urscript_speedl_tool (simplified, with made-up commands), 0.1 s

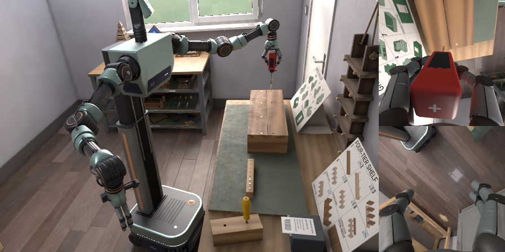R -323 758 741, -16 96 23, 54 28 -80, 112, tips 0 -65 146, 12 65 147, -12 64 147. L 457 658 1806, 3 100 -5, -89 5 45, 35, tips 0 25 144, 12 -27 147, -12 -27 147. Base. Camera 1784, -5 51 86, 100 10 0

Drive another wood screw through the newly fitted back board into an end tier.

right: speedl(in_tool([0.000, 0.000, 0.000, 0.00, 0.00, 0.00]), a=5)
right: rq_move(28)
right: set_thumb([0.000, 0.000, 0.000])
right: set_index([0.000, 0.000, 0.000])
right: set_middle([0.000, 0.000, 0.000])
left: speedl(in_tool([0.001, 0.002, 0.015, 0.00, 0.00, 0.00]), a=5)
left: rq_move(214)
left: set_thumb([0.000, 0.000, 0.000])
left: set_index([0.000, 0.000, 0.000])
left: set_middle([0.000, 0.000, 0.000])
set_base([0.000, 0.000, 0.00])
